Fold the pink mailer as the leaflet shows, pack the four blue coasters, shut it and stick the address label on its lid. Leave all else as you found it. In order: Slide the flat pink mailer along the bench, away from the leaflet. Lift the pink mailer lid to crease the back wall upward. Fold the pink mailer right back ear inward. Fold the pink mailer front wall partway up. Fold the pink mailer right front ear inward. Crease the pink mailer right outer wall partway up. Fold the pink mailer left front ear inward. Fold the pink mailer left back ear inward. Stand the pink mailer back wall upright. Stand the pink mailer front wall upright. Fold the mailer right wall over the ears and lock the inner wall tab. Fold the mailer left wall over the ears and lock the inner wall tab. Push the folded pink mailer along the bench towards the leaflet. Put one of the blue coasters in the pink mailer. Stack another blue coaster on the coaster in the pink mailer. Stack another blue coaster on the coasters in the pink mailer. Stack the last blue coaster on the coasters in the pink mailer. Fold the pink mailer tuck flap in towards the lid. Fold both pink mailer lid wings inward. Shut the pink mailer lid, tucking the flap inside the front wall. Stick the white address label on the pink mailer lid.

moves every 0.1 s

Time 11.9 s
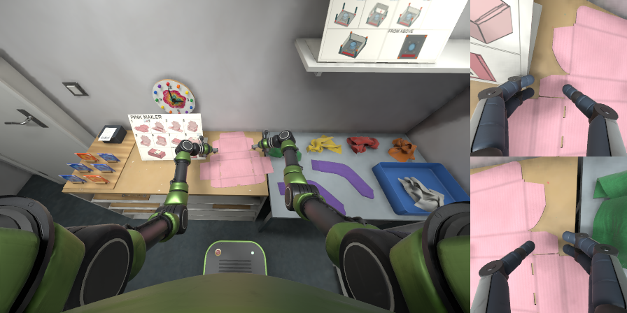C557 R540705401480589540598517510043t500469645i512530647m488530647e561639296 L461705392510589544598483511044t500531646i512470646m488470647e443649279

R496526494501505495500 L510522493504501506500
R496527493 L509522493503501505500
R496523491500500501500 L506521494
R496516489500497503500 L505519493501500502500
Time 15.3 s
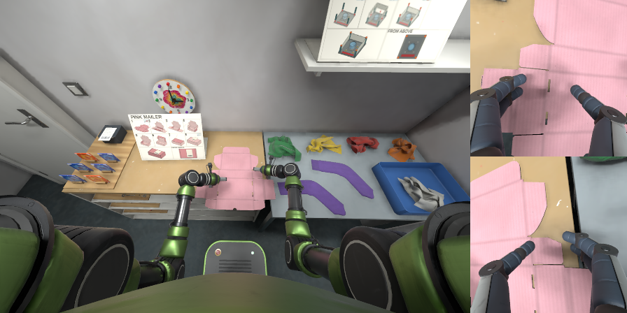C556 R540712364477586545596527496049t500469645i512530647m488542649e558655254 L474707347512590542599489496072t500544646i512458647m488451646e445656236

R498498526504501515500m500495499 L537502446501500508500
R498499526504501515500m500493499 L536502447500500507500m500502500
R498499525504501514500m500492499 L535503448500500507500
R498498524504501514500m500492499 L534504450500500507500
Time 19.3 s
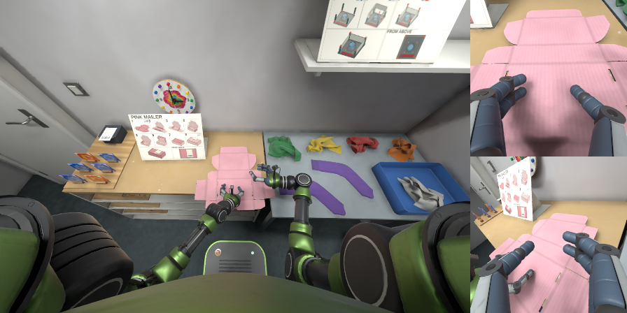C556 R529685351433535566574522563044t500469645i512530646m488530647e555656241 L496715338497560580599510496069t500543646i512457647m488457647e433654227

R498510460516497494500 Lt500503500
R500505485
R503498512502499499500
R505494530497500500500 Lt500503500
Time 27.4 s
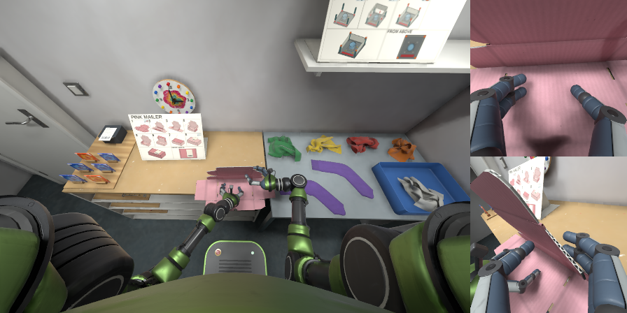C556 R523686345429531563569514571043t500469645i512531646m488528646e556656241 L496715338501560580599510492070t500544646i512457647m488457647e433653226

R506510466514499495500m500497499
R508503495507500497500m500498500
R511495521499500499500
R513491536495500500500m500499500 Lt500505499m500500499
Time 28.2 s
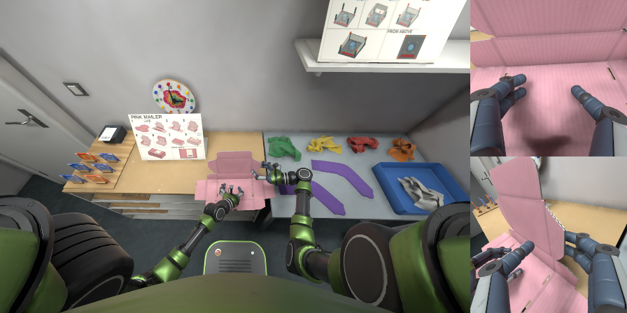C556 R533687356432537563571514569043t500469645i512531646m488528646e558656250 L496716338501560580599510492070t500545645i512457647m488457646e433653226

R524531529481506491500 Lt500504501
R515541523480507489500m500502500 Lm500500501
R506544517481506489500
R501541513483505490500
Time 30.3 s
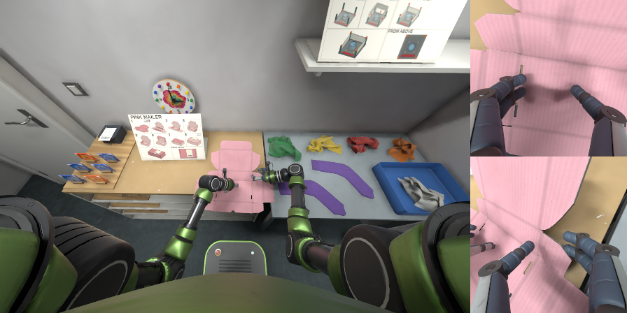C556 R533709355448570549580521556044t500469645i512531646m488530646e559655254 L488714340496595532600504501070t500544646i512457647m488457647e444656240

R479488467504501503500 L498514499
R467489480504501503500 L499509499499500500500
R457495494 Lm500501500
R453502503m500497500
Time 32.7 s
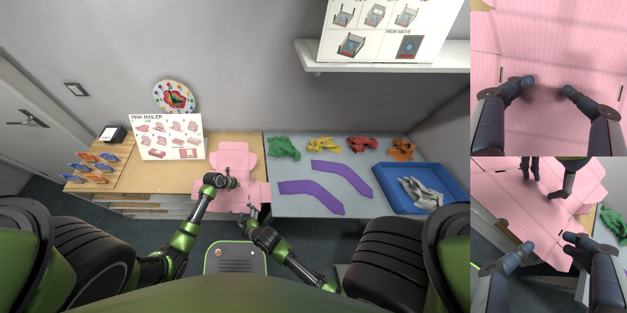C556 R514710303491554584564439546044t500469645i512530646m488530646e594642213 L492716343495595529600505502053t500530643i512469646m488450646e445656246

R489528506513499484500 Lt500508502i500492501m500511501
R491520520510500488500 Lt500509502i500494501m500510501
R493503526505500492500 Lt500510502i500495500m500509501
R496486525502500496500 Lt500511502m500508501
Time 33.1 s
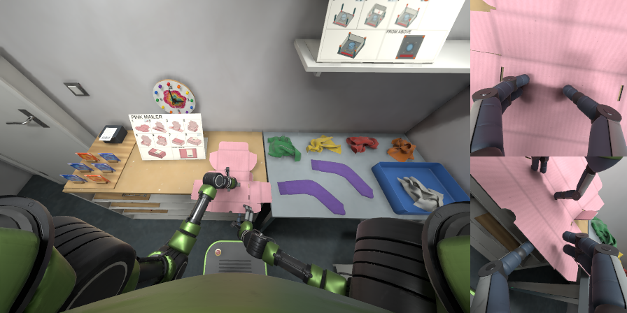C556 R512718306497543590554425538044t500469645i512530646m488530646e591647224 L492716343495595529600504502057t500531643i512462647m488451645e446656246

R497470522 Li500497500
R499461521t500501500 Lt500511502m500507501
R499461528
R497465537t500507499 Li500499500m500506501
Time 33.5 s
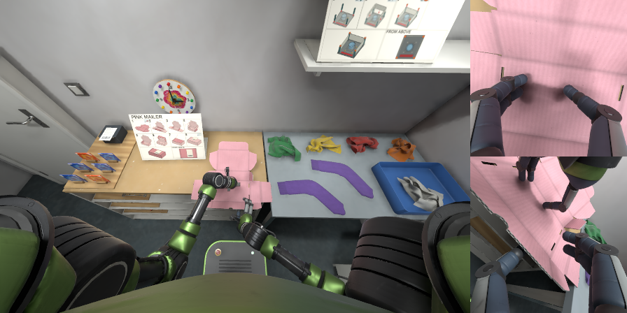C556 R511708314498544590551423538050t500463646i512530646m488530646e588647220 L491716343495595530600504502059t500532644i512459647m488452645e445656246

R496478546t500508499 Lt500511502i500499500
R497490550t500510499
R500496547t500510499
R505496538t500509499
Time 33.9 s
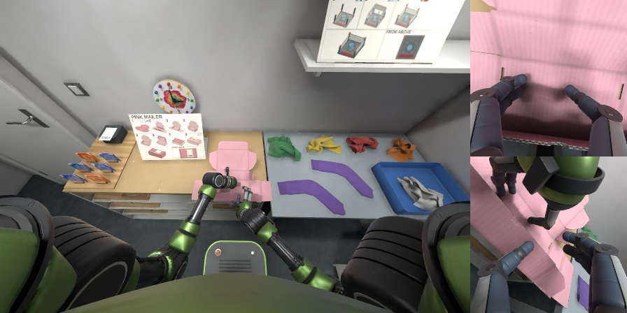C556 R511702328497543590552423538043t500470645i512530646m488530646e577651220 L492716343496595530600504502061t500534644i512458647m488453645e446656246

R514486518t500505500 Li500499500
R524475497t500501501
R532470480498503501500t500498501
R534473471496506504500t500496501
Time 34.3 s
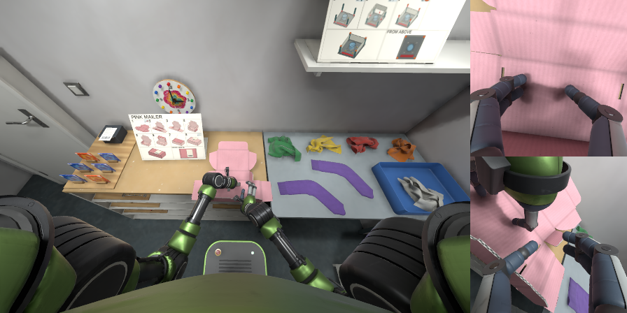C556 R517696329498544590552424538038t500474645i512530646m488530646e576650215 L492716343496595530600503502062t500534644i512458647m488453645e446656246

R533481470492510507500t500495500
R530489472488513509500
R528497475486515510500
R526503477484515511500t500499500
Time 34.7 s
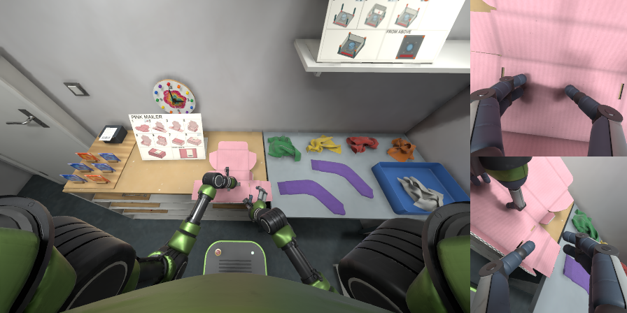C556 R526691321503552585562432539043t500470645i512530646m488530646e578645205 L492716343496595530600503502062t500534644i512458647m488453645e446656246

R525510479484515511500
R524515482483515512500
R523520486483515512500
R522524489483515512500
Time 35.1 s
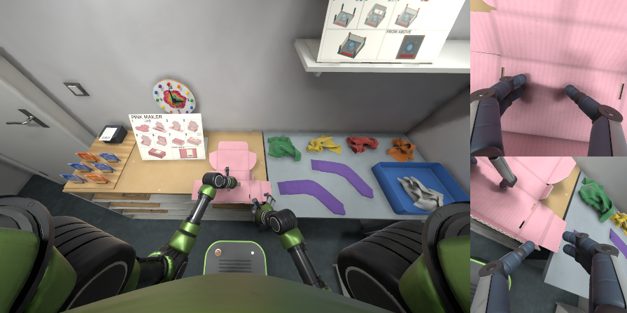C556 R536695312510570571578451538043t500469645i512530646m488530646e571643198 L492716343496595530600503502062t500534644i512458647m488453645e446656246

R521529494484515511500
R520532497484515511500
R518532502485514510500
R516530505486513509500
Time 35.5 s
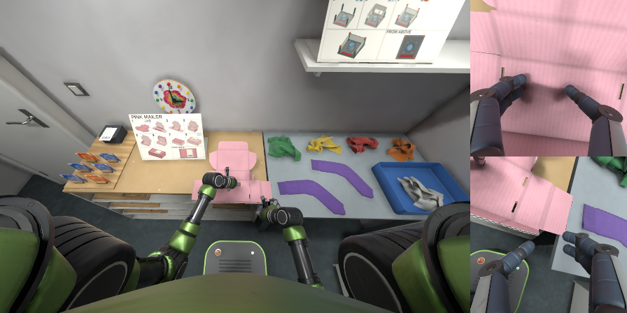C556 R543705310511583555590468531043t500469645i512530646m488530646e560645200 L492716343496595530600503502062t500534644i512458647m488453645e446656246

R512522505490510506500
hold
R503505501
hold
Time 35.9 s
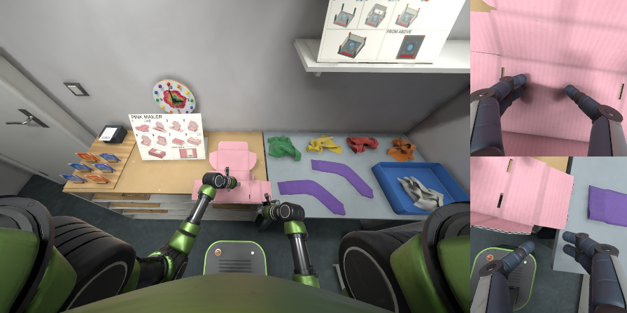C556 R546711311510588547594475525043t500469645i512530646m488530646e556647204 L492716343496595530600503502062t500534644i512458647m488453645e446656246

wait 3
R500501502
R501502502
hold
R501501502
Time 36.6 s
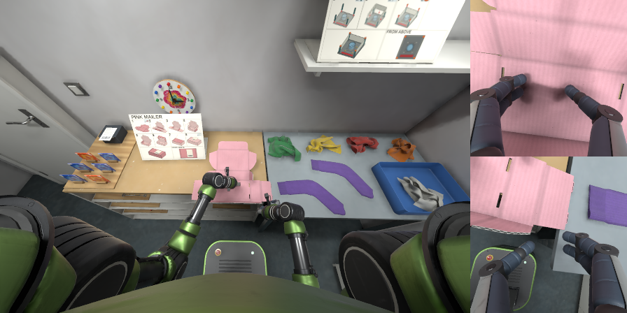C556 R546711311511588547594475525043t500469645i512530646m488530646e556647204 L492716343496595530600503502062t500534644i512458647m488453645e446656246

hold
hold
hold
R493497509499502501500
R487493519499504503500
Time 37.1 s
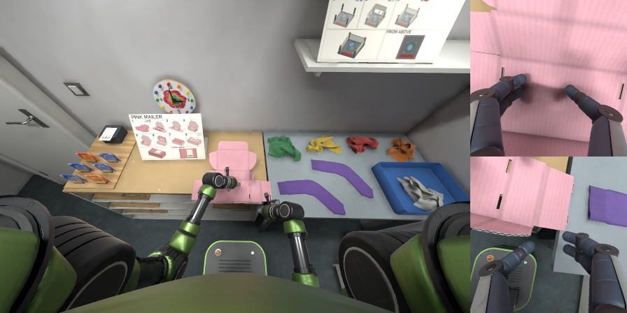C556 R545711312511588547594476524043t500469645i512530646m488530646e556648205 L492716343496595530600503502062t500534644i512458647m488453645e446656246

R485491532498504506500
R486491540497503509500
R481493540495501512500
R472495535494501513500
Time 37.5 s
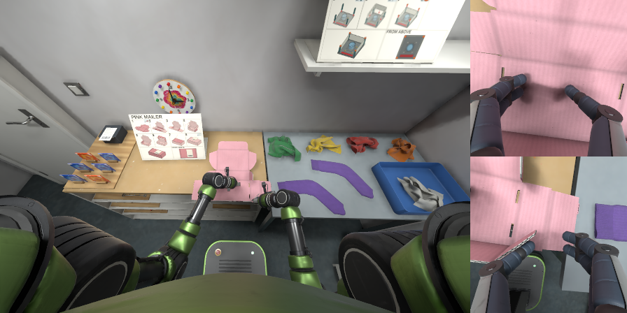C556 R539708324503590543597486522043t500470645i512530646m488530646e557652216 L492716343496595530600503502062t500534644i512458647m488453645e446656246

R462498523493500512500
R457503510491501509500
R457509495489500506500t500498500
R460512486489500503500
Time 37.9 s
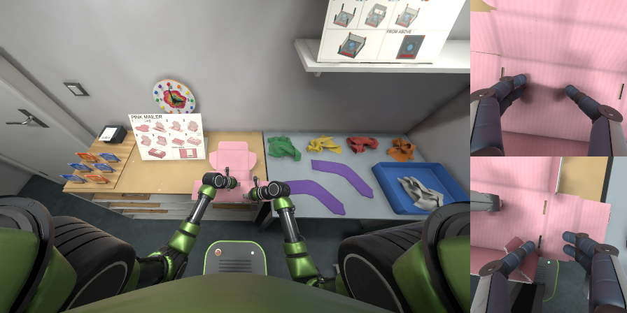C556 R525709327494594533598498522043t500469645i512530646m488530646e559655226 L492716343496595530600503502062t500534644i512458647m488453645e446656246

R466502491
R471487499
R480467504501500501500t500499501
R489454502502500500500
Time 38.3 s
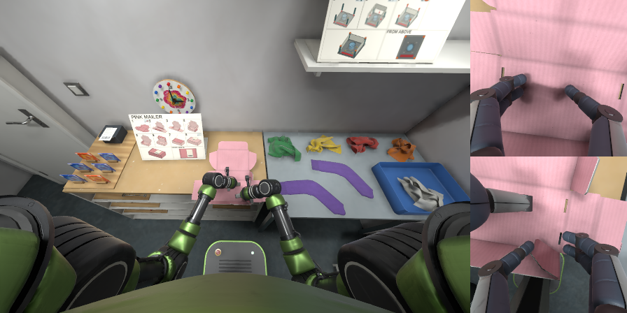C556 R516704325494595530598500522045t500468646i512530646m488530646e560655230 L492716343496595530600503502062t500534644i512458647m488453645e446656246

R500455495504497498500
R509463489505493494500t500501499
R516477485506489490500t500501499
R519487484507486486500
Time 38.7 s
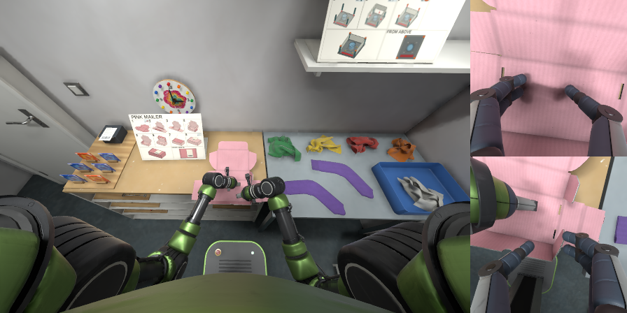C556 R518692322498594535595491530044t500469645i512530646m488530646e561655227 L492716343496595530600503502062t500534644i512458647m488453645e446656246

R521495484508485484500
R522499485510484484500
R522502487510484484500
R521504488510484484500
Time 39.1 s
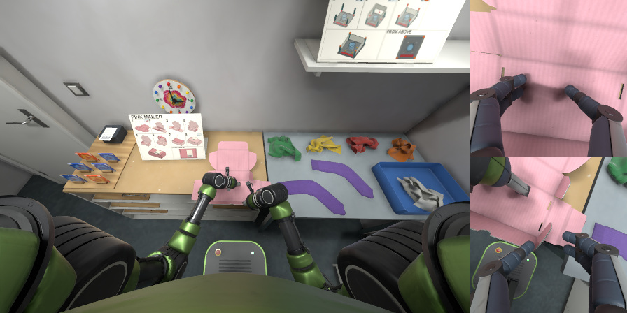C556 R526692317507588546585470544044t500469645i512530646m488530646e564653220 L492716343496595530600503502062t500534644i512458647m488453645e446656246

R520506490511484484500
R519509490511484485500
R518512491511484485500
R516514493512484485500
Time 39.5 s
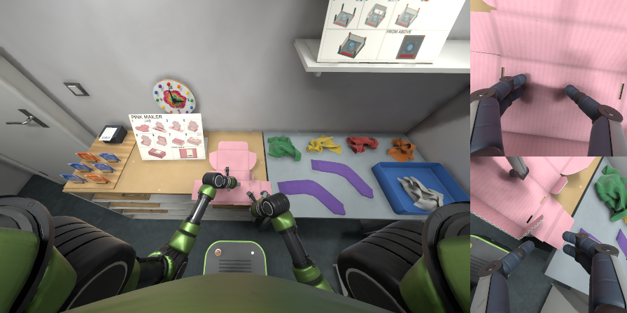C556 R532694314512580559569450553044t500469645i512530646m488530646e569650212 L492716343496595530600503502062t500534644i512458647m488453645e446656246

R515516495512484485500
R513518496512484485500
R511520497512485486500
R509521498512485486500
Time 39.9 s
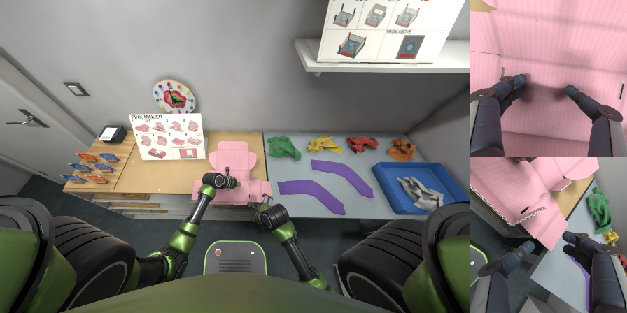C556 R536700313513568572549432555044t500469645i512530646m488530646e574646206 L492716343496595530600503502062t500534644i512458647m488453645e446656246

R508523500512485485500
R506524502513484485500
R503526503513484485500
R501527504512484486500
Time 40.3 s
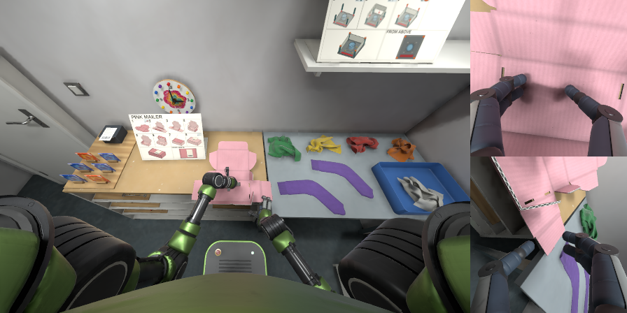C556 R538708313510555583526418551044t500469645i512530646m488530646e579644204 L492716343496595530600503502062t500534644i512458647m488453645e446656246

R498528505512485486500
R496527507512485486500
R495522516510488488500
R496513524507491491500
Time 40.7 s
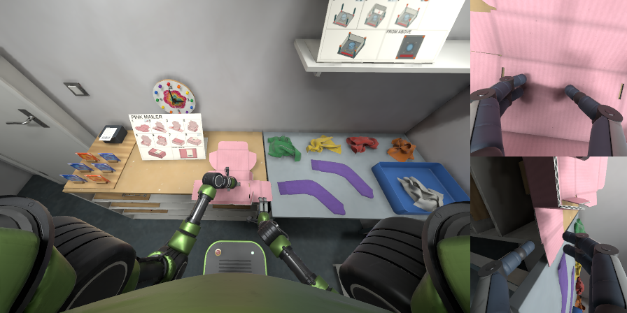C556 R537715315504543590507410543044t500469645i512530646m488530646e582645207 L492716343496595530600503502062t500534644i512458647m488453645e446656246

R498496528
R499482525501497496500
R497477516500494493500
R494479509500490488500
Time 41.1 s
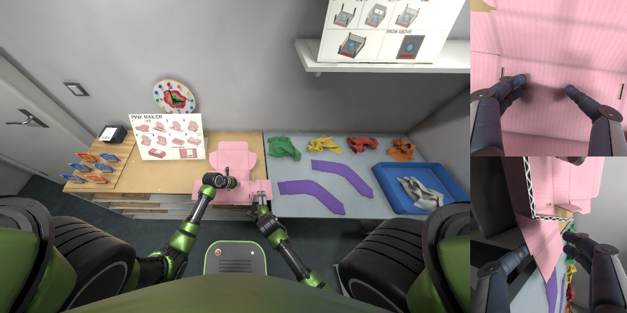C556 R536711323501541591496409541046t500467645i512530646m488530646e577647209 L492716343496595530600503502062t500534644i512458647m488453645e446656246

R491484503501486484500t500502500
R490488501501485482500
R490491500501484481500t500504500
R490492500501484481500t500505500
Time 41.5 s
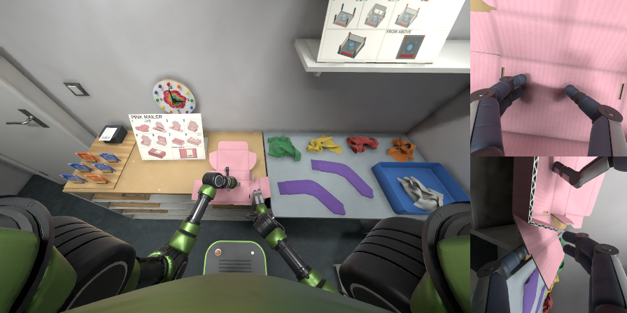C556 R533707324494540591474411537046t500466646i512530646m488530646e579647211 L492716343496595530600503502062t500534644i512458647m488453645e446656246

R489494500502484481500t500505500
R489494499503484482500t500505500
R489495499503484482500t500505499
R489496498503484482500
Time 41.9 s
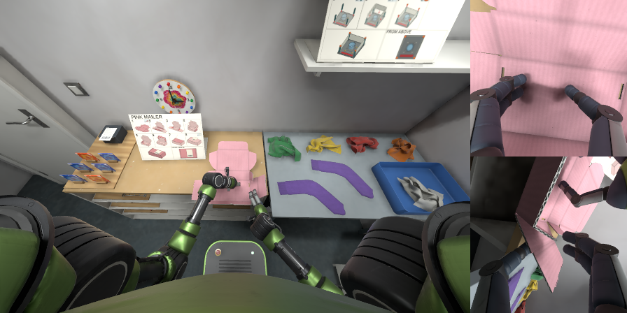C556 R529705323484540590446420526044t500468646i512530646m488530646e581647214 L492716343496595530600503502062t500534644i512458647m488453645e446656246

R488496498503483482500t500505499
R487497497504483482500
R486497497504483483500
R486498497505483483500
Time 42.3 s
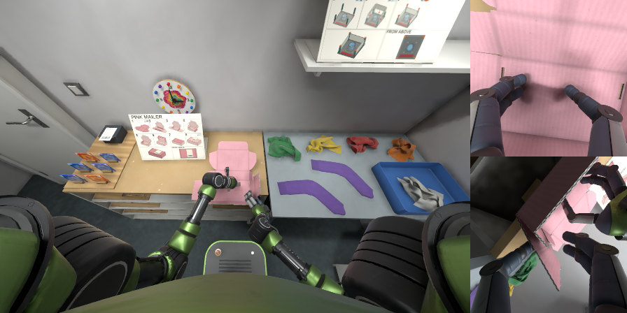C556 R524704322475540588427432511043t500470646i512530646m488530646e584648216 L492716343496595530600503502062t500534644i512458647m488453645e446656246

R484499497505482484500
R483499496505483484500
R488498491504487488500t500502499
R496497485503492492500
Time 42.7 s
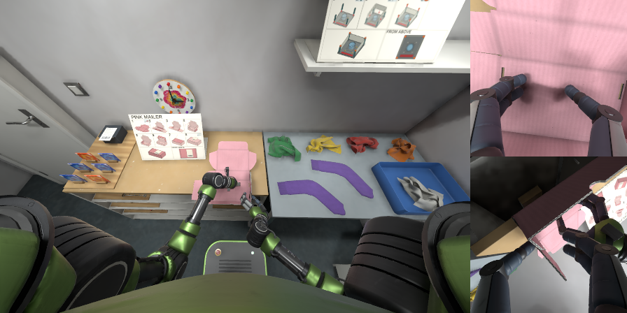C556 R519703320467541585417444494043t500470645i512530646m488530646e586648218 L492716343496595530600503502062t500534644i512458647m488453645e446656246

R508495479501498498500
R515494477499502502500t500502500 L500512497
R514495483498503504500 L500507497
R508497491 L500501497
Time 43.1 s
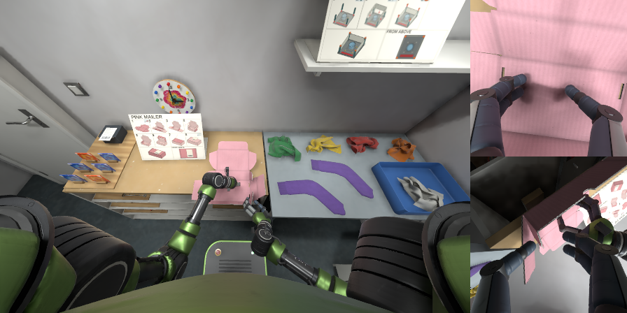C556 R523701313467541585417445494041t500471645i512530646m488530646e594644217 L491716343496595530600504502062t500535644i512458647m488454645e445656246

Rt500499500 L500495497
R501500500500501500500t500498500 L500491498t500507501m500503501
L500491500
R500500499t500498500 Lt500502500
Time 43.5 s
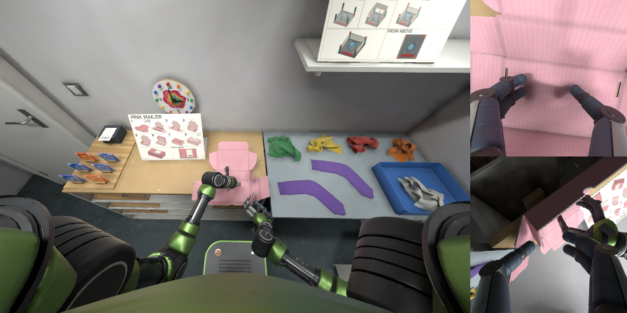C556 R523701312467541585417444495043t500470645i512530646m488530646e595644216 L491713341496596529600504502068t500543646i512458647m488457646e445656244

L500498499
L500499499
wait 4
R499499498 L499501500
hold
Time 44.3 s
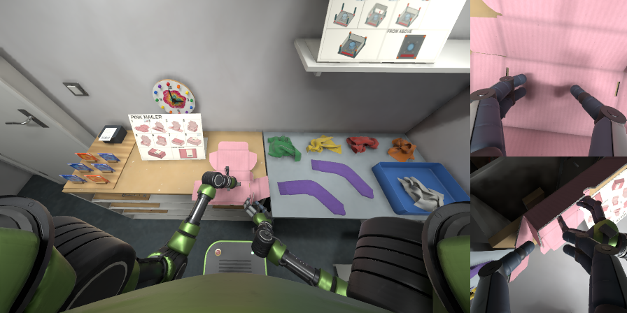C556 R523701312467541585417444495044t500469645i512530646m488530646e595644217 L491713341496596529600504502069t500544646i512458647m488457646e445656244

R499499498
hold
hold
R501494498498505504500 L497497497t500496500i500504500m500504500
R503489497496511509500 L494494494501501501500t500488500i500512500m500512500
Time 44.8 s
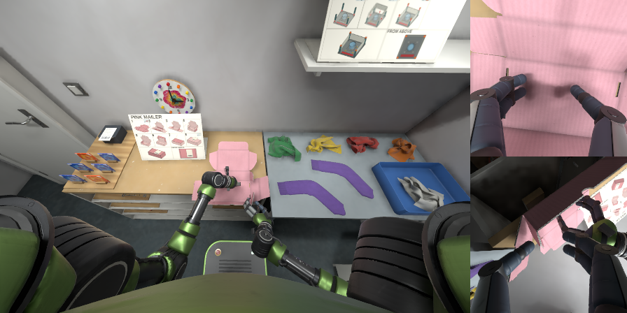C556 R523701312468541585418444496044t500469645i512530646m488530646e595644217 L491713342496596529600504502068t500543646i512458647m488458647e445656244

R504484497494516513500 L491492492t500488500m500512500
R504483498493518514500 L490491492502501501500t500496500i500503500m500503500
R502484499493519514500 L490491491502501500500t500489498i500509499m500509499
R501485500493519514500 L490490491t500497500i500502500m500502500
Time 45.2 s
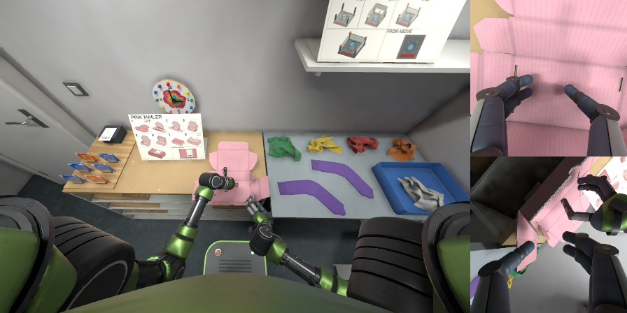C556 R525695311478543587428432516044t500469645i512530646m488530646e594644217 L488710339495595531600505501048t500532645i512468647m488467646e444656241

R499487500493519515500 L488490489501502500500t500490498i500508499m500508499
R499488501493519515500 L486489487502502501500t500503500i500499500m500500501
R498490501494519515500 L485488486502503501500m500499500
R496491502494519514500 L485488484502502501500t500505501
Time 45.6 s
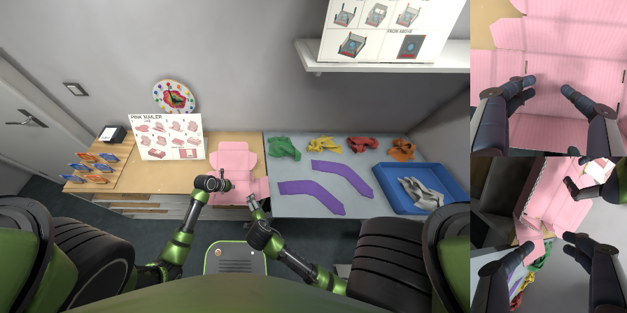C556 R525692311488547588444424533044t500469645i512530646m488530646e591646218 L485707336496594533600505499039t500528644i512472646m488472646e442656235

R495493503494519514500 L485487484502502501500
R495494503494519515500 L486488484502502501500
R494495504494519515500 L486489483502503502500
R494496504494519515500 L486490483502503502500
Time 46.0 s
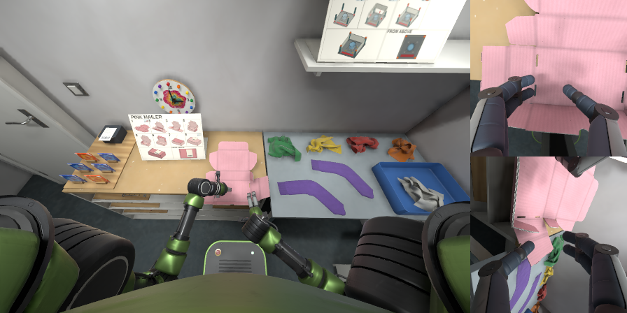C556 R524690313500552585470419550044t500469645i512530646m488530646e585648220 L479703331496593535600506496044t500531645i512470646m488470646e441655229

R492497506495519514500 L486490482502503502500
R492499506495519514500 L486490482502503501500
R491500507495519514500 L486491481502503501500
R492501507494519515500 L486493481502503502500
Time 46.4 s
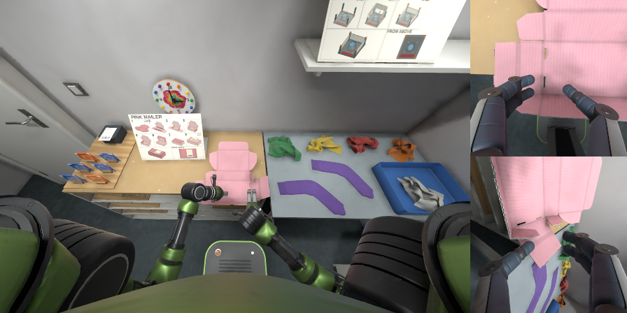C556 R521689315510558581495419559044t500469645i512530646m488530646e579651223 L475700325496593538599508492044t500531645i512470646m488470646e440653221

R491502507494519515500 L487494480502503502500
R491503508495519515500 L487495480502503502500
R491504508495519514500 L487495479501504502500
R491504509495519514500 L487495480501504502500
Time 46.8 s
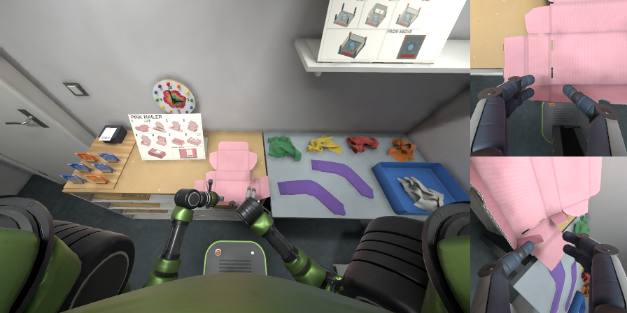C556 R519690317516565575519424562044t500469645i512530646m488530646e573653226 L471698319495592540599510489044t500531645i512470646m488470646e440650213

R491505510495519515500 L487498480501504502500
R491507510495519515500 L487500481502504503500
R491508511495520515500 L486503481502504503500
R491509511494520514500 L486504481502504503500
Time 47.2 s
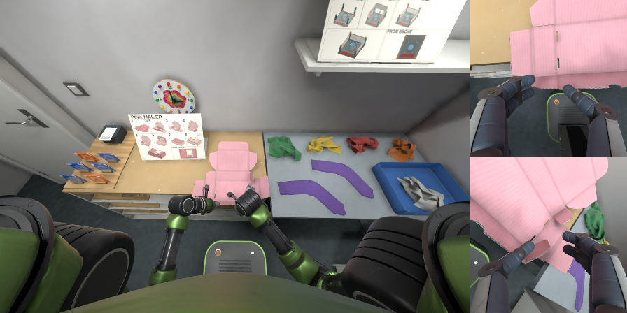C556 R516692320520572567545433559044t500469645i512530646m488530646e568654229 L466697313495591541598513485044t500531645i512470646m488470646e441647206

R491509511494519514500 L486505480502504503500
R492510511494519514500 L487506482501504503500
R492510512495519515500 L487509485501504503500
R493511513495519515500 L487513489501504503500
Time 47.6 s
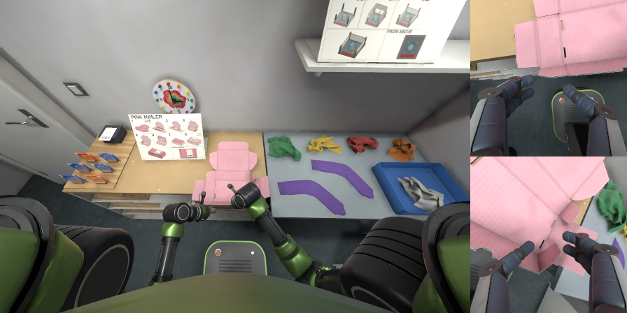C556 R513696324522580557567446550044t500469645i512530646m488530646e564655233 L462699307494590543597516480044t500531645i512470646m488470646e443644199

R494512514495519515500 L487516494501503503500
R495513514495519514500 L488518497501503503500
R495514514495519514500 L488519498501503503500
R495514514495519514500 L489519499501503503500
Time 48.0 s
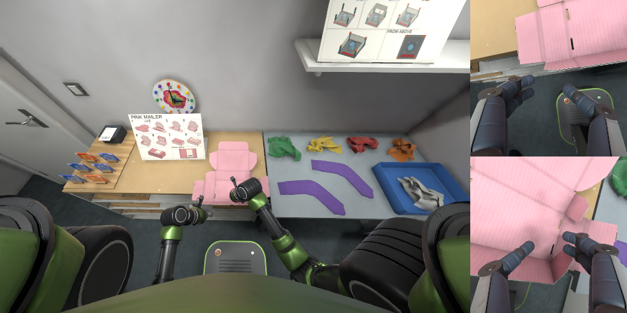C556 R511700328520586547585461536044t500469645i512530646m488530646e560656236 L457704305493589545595520477044t500531645i512470646m488470646e447643198

R497515514494519515500 L490517500501502503500
R498515515494519515500 L493514502
R499515516494520515500 L494511504501501502500
R500517515495519514500 L495511504
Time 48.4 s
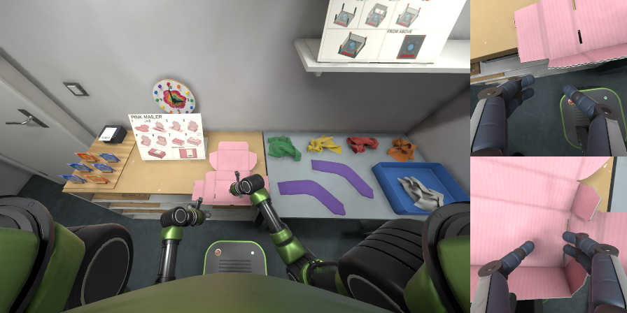C556 R510706334513592536597481515044t500469645i512530646m488530646e558656239 L454710305491588546594523475044t500531645i512470646m488470646e450644199

R501520513495517512500 L496510505
R502522511496513510500 L496509507
R502525507498508507500 L496501515
R501525503 L495493525
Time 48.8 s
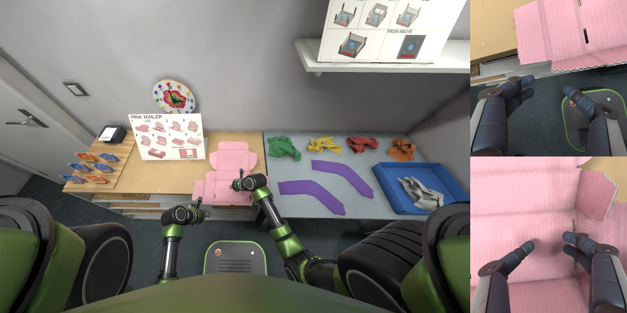C556 R510713338507595529600493499044t500469645i512530646m488530646e557656242 L453713308491588547594524474044t500531645i512470646m488470646e451645202

R500519500 L496486535499500497500
L500484541498500494500
Rt500499501m500499501 L509485542496500490500
R501509499499500499500 L520488539495500488500
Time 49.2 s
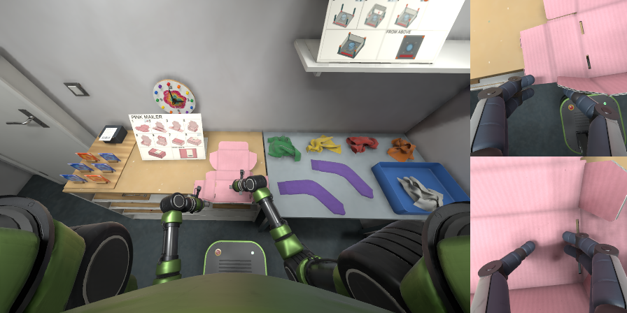C556 R510716339505595530600495498043t500470644i512530646m488531645e557656243 L452709321495589545595518474044t500531645i512470646m488470646e450651215

L532492529493500488500
Rt500498502m500498502 L541497516492500489500
Rt500497502 L545504502490500492500
Rm500497502 L544510493489500495500
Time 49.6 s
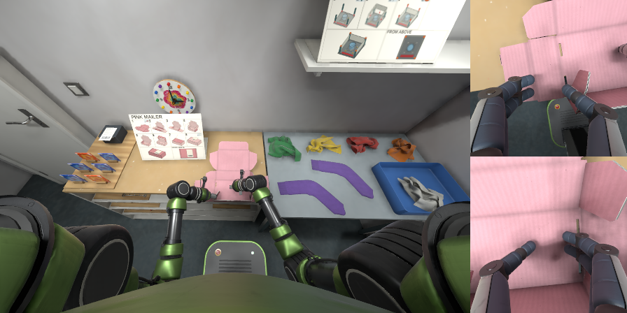C556 R510716339506595529600495497042t500471645i512530646m488532646e557656242 L465707327507593537596504473043t500530645i512470646m488470646e447654225

L539508489491500498500
Rt500496501m500497501 L532501489493500500500
Rm500497501 L525483495498500500500t500502500
Rt500496501 L519466501501500499500
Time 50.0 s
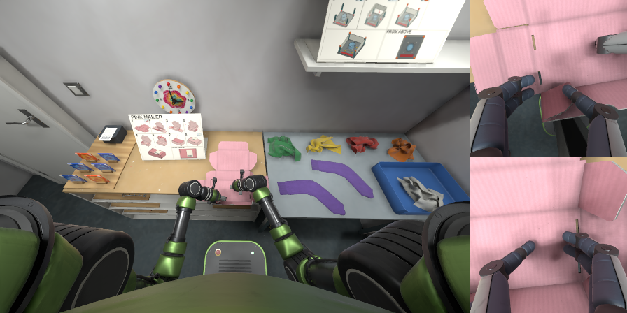C556 R510715339506595529600495498043t500470645i512530646m488531647e557656242 L476708323507596529596501473044t500531645i512470646m488470646e443654227

L509457505503501498500
Rt500496501m500497501 L499458508504504497500
L488473525505507495500t500499500
Rt500495502 L480489544506510493500
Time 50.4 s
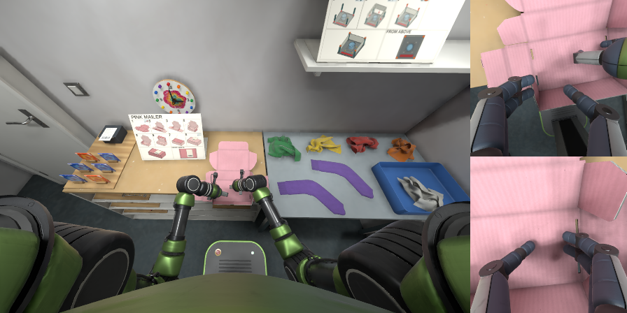C556 R510715339506595529600495497043t500470645i512530646m488530647e557656243 L477695326512594533595499470045t500532645i512470646m488470646e443655229

L474502560505512492500
L470509565504513492500
Rt500495501 L469516564502513492500
L470524561500512492500
